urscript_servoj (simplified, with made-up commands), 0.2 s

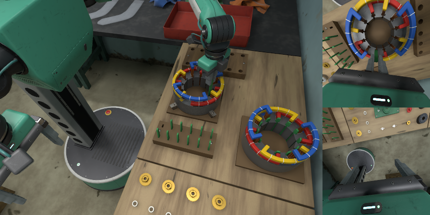R joints 10 123 5 127 -54 82 -147, 373 -398 360, 0 0 -100, 0 -100 0, 110. L joints 90 27 -91 88 -90 89 -148, 634 95 166, -1 0 -100, 49 87 -1, 12. Torso joints 585. Base. Camera 679 -437 729, -26 53 -81, 94 32 -9
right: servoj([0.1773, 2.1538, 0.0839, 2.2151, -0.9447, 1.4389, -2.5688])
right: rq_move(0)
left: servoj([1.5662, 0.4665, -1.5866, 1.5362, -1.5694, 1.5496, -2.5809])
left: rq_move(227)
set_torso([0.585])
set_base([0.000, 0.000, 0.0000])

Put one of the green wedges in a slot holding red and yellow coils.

left: servoj([1.5629, 0.4661, -1.5882, 1.5365, -1.5730, 1.5452, -2.5796])
left: rq_move(238)
set_base([0.000, 0.000, -0.0002])
